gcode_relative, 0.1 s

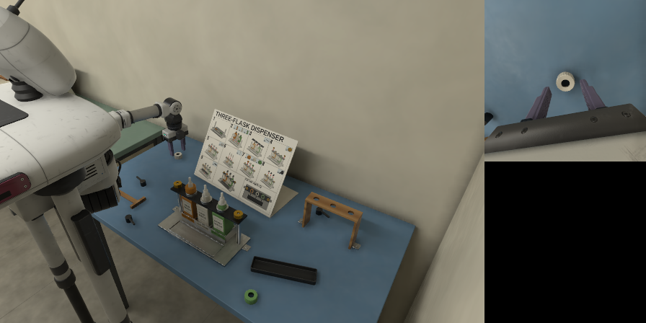R 787 281 42, -1 1 -100, 99 -12 -1, 56. Base. Camera -90 -739 852, 67 49 -56, 59 -81 -1

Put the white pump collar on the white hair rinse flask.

G91 G1 X1.6 Y2.0 Z-7.3 A-0.5 B0.0 C0.1 S56.2
